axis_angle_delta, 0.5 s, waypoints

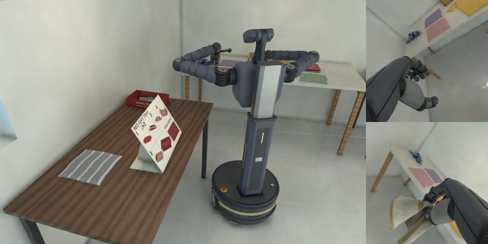R 519 -163 1018, 34 6 -94, 93 16 34, 4, tips 14 41 122, 21 59 125, 5 61 125, -13 56 122, -28 59 109. L 480 157 1055, 10 -2 -99, -97 23 -11, 52, tips 15 -13 124, 21 -80 125, 4 -80 126, -13 -81 122, -27 -83 110. Base. Camera -1477 667 1703, 86 -10 -50, -12 -99 -1

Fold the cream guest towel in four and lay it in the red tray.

right position: 0.0 0.1 0.1; rotation: 0.01 -0.96 -0.29 0.2; gripper: 0.0; thumb: 0.2 0.7 -0.2; index: -0.1 -0.5 -0.2; middle: 0.0 -0.3 -0.1; ring: 0.0 0.0 0.0; little: 0.0 0.0 0.0
left position: -0.1 0.0 0.0; rotation: -0.25 -0.70 -0.67 0.7; gripper: 5.2; thumb: 0.0 0.0 0.0; index: 0.0 0.0 0.0; middle: 0.0 0.0 0.0; ring: 0.0 0.0 0.0; little: 0.0 0.0 0.0
base: 0.0 0.0 16.0
